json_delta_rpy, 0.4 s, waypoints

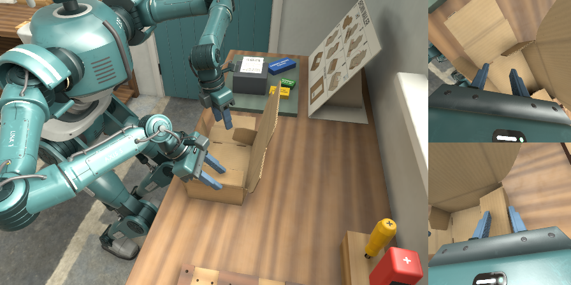R 506 -197 830, 63 17 -76, 13 -99 -11, 39. L 454 -2 848, 20 5 -98, 78 -62 13, 46. Base. Camera 688 -669 1430, -27 67 -69, 94 34 -4

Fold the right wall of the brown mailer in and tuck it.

{"right": {"position": {"x": 0.1, "y": -2.9, "z": -5.4}, "rotation": {"roll": -0.7, "pitch": 0.6, "yaw": -0.2}, "grip": 0.35}, "left": {"position": {"x": -18.4, "y": -1.0, "z": 1.7}, "rotation": {"roll": -5.9, "pitch": 1.4, "yaw": 30.5}, "grip": 0.94}}
